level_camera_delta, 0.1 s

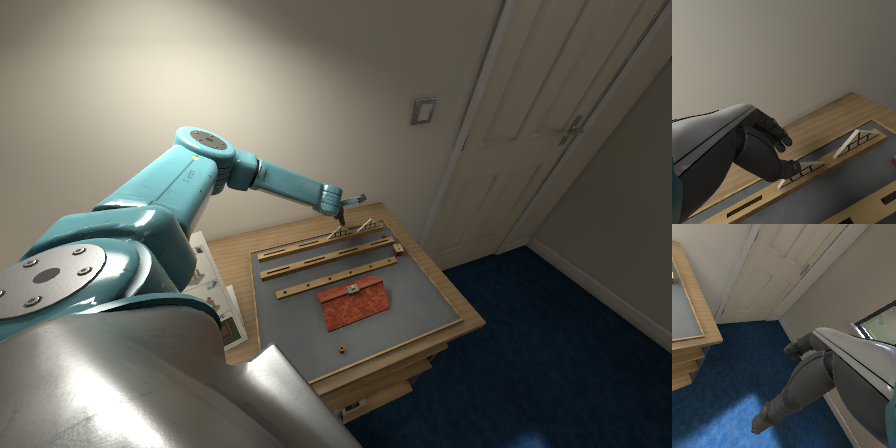R 407 309 59, 0 100 0, 68 0 73, 96, tips 15 -12 123, 21 106 124, 4 106 125. L 15 511 608, 31 94 16, 35 4 -93, 25, tips 15 -27 125, 21 -67 126, 5 -67 126. Base. Head 43 41. Camera 618, 0 66 75, 100 0 0

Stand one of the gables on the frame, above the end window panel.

R500500500 L501511500500500500500t500500500i500500500m500499500 B500500500 E499500
